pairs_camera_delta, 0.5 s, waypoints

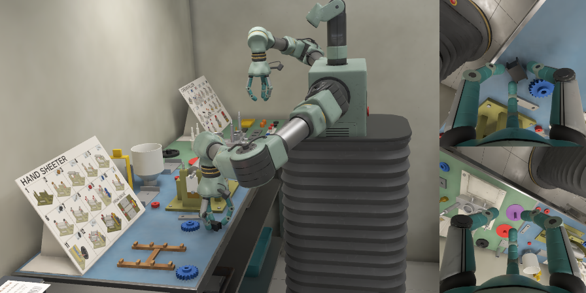R 171 -205 2081, 8 96 28, -32 29 -90, 40, tips 0 -36 147, 21 12 147, -21 13 146. L -14 227 1535, 7 96 28, -55 27 -79, 40, tips 0 36 146, 21 -12 146, -21 -12 147. Base. Camera 669, -7 -96 -28

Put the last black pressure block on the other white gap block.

R: position x=+0 y=+0 z=+0 grip=-1 thumb thumb_x=+0 thumb_y=+0 thumb_z=+0 index index_x=+0 index_y=+0 index_z=+0 middle middle_x=+0 middle_y=+0 middle_z=+0 | L: position x=+0 y=+0 z=+0 grip=-30 thumb thumb_x=+0 thumb_y=-13 thumb_z=+0 index index_x=-9 index_y=+5 index_z=+0 middle middle_x=+9 middle_y=+6 middle_z=-1 | base forward=+0 left=+0 turn_left=+0.0
